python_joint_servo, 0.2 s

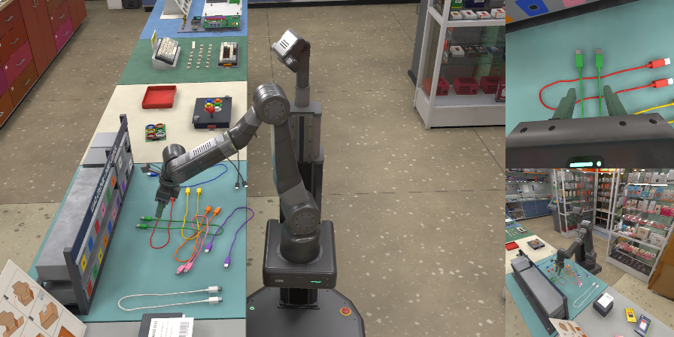R joints 76 20 96 -8 46 22, 91 -482 72, -2 -33 -94, -100 5 0, 46. Torso joints 315. Base. Camera 1596 -13 1228, -83 -8 -54, -8 100 -3
arm.servo_j([1.325, 0.342, 1.678, -0.139, 0.804, 0.377])
arm.gripper.move(0.046)
torso.move(0.315)
base.move(0.000, 0.000, 0.000)

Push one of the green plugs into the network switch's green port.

arm.servo_j([1.314, 0.416, 1.619, -0.160, 0.753, 0.387])
